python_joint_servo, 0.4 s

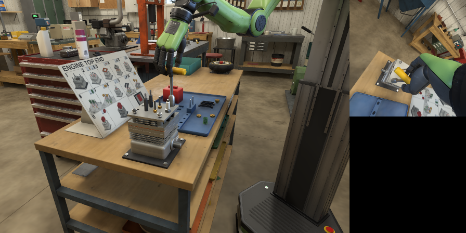R joints 38 -1 76 -89 -28, 632 -167 1092, -14 -28 -95, 89 39 -25, 26, tips 16 27 124, 21 68 126, 4 68 125, -13 68 122. Torso joints 924. Base. Camera 995 399 1240, -50 -76 -42, -84 55 -1
arm.servo_j([0.664, -0.009, 1.327, -1.556, -0.494])
arm.gripper.move(0.026)
arm.move_thumb(0.016, 0.027, 0.124)
arm.move_index(0.021, 0.068, 0.126)
arm.move_middle(0.004, 0.068, 0.125)
arm.move_ring(-0.013, 0.068, 0.122)
torso.move(0.924)
base.move(0.000, 0.000, 0.000)

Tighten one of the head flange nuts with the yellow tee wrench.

arm.servo_j([0.664, -0.009, 1.326, -1.556, -0.494])
arm.gripper.move(0.017)
arm.move_thumb(0.015, 0.030, 0.125)
arm.move_index(0.021, 0.061, 0.126)
arm.move_middle(0.004, 0.063, 0.125)
arm.move_ring(-0.013, 0.062, 0.122)
